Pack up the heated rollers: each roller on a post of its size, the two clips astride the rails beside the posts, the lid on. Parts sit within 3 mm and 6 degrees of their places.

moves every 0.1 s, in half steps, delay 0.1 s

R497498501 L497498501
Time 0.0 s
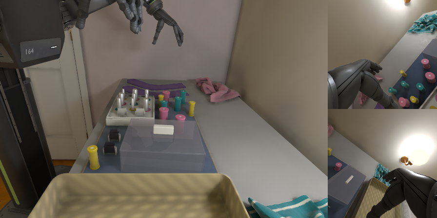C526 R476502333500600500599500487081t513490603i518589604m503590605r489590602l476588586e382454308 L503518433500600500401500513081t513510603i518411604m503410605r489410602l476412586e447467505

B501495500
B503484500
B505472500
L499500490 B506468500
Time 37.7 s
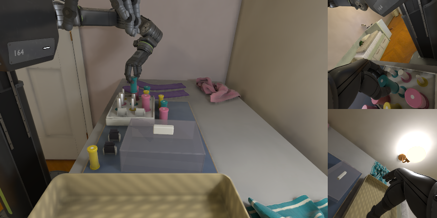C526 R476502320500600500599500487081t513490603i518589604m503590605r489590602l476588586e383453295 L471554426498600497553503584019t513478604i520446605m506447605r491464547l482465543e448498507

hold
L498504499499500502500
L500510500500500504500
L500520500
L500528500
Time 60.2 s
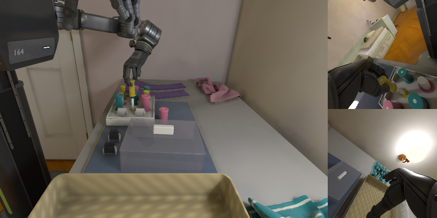C526 R476502320500600500599500487081t513490603i518589604m503590605r489590602l476588586e383453295 L472553412498600496546504589013t512473605i520448606m506448605r492465547l482465543e452510499

hold
hold
hold
L500502500503500506500
L502508501505500512500
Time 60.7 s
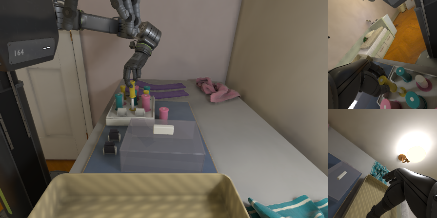C526 R476502320500600500599500487081t513490603i518589604m503590605r489590602l476588586e383453296 L472554413498600497546504589013t512473605i520448606m506448605r492465547l482465543e452510499

L501518503
L501530503
L499542502
L499550502
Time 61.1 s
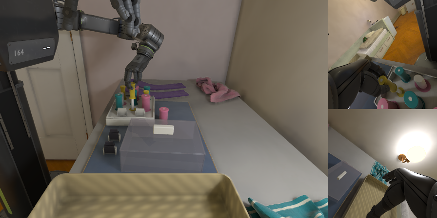C526 R477502320500600500599500487081t513490603i518589604m503590605r489590602l476588586e383453296 L472556413493600499546505589013t512473605i520448606m506448605r492465547l482465543e452511498

L497552501
L497548501500500500500
L497538501
L499524502
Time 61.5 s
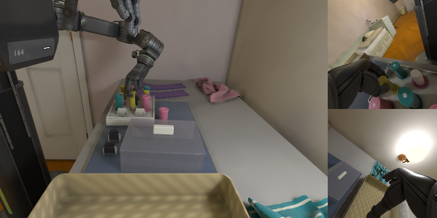C526 R476502320500600500599500487081t513490603i518589604m503590605r489590602l476588586e383453296 L472565413493600499546505589013t512473605i520448606m506448605r492465547l482465543e452515497

L499514502
hold
hold
hold
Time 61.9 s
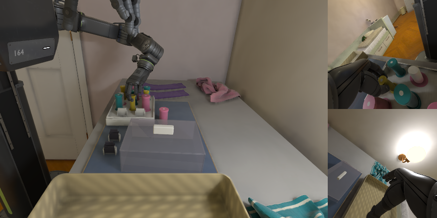C526 R476502320500600500599500487081t513490603i518589604m503590605r489590602l476588586e383453296 L472568413492600499546505589013t512473605i520448606m506448605r492465547l482465543e452517497

Lt502488496i499507497m499504498r500499500
L499500502t501496499i500503499m500502499r500499500
Lt500501500i500499500m500499500r500501500
Lt500501500i500499500r500501500
L497500501t500502500i499498500m500498500
Lt500502500i499498500m500497500
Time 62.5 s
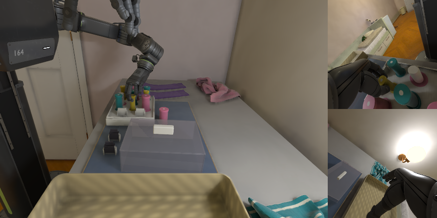C526 R476502320500600500599500487081t513490603i518589604m503590605r489590602l476588586e383453296 L472568413492600499546505589016t512475605i521446606m505446605r492465547l482465543e452517497

L497498501t500506500i499494500m500494500r500500501l500501501
L497492501t500510500i500490500m500489501r500502502l500500502
L499478502t501514499i500486499m500485500r500501505l500501503e504482500
L502464501m500490500e504478500
